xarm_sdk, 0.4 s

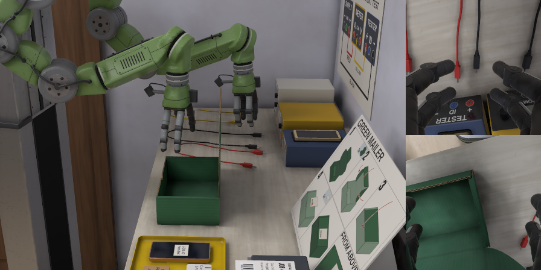R 380 -76 138, 0 0 -100, 0 100 0, 126, tips 18 -74 147, 18 74 147, -18 74 147, -18 -74 147. L 519 195 101, 10 0 -99, 1 100 0, 42, tips 18 29 147, 18 -29 147, -18 -29 147, -18 29 147. Base. Camera 789 -1403 719, -23 89 -38, 97 25 0
right.set_servo_cartesian([379.7, -76.2, 138.0, -179.9, 0.1, -179.9])
right.set_gripper_position(850)
right.move_thumb(18.4, -73.8, 146.7)
right.move_index(18.4, 73.6, 146.7)
right.move_middle(-18.4, 73.6, 146.7)
right.move_ring(-18.4, -73.6, 146.7)
left.set_servo_cartesian([518.7, 195.0, 100.7, 179.9, 5.8, 179.3])
left.set_gripper_position(283)
left.move_thumb(18.4, 28.9, 146.6)
left.move_index(18.4, -29.0, 146.7)
left.move_middle(-18.4, -29.1, 146.7)
left.move_ring(-18.4, 29.0, 146.7)
base.move(0.0, 0.0, 0.0)

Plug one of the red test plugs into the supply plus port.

right.set_servo_cartesian([381.5, -76.2, 137.3, -180.0, 0.0, -180.0])
left.set_servo_cartesian([523.8, 179.1, 78.6, 180.1, 2.9, 178.9])
left.set_gripper_position(288)
left.move_thumb(18.4, 29.7, 147.0)
left.move_index(18.4, -29.8, 146.8)
left.move_middle(-18.4, -29.8, 146.8)
left.move_ring(-18.4, 29.8, 146.8)
base.move(0.1, 0.0, 0.0)
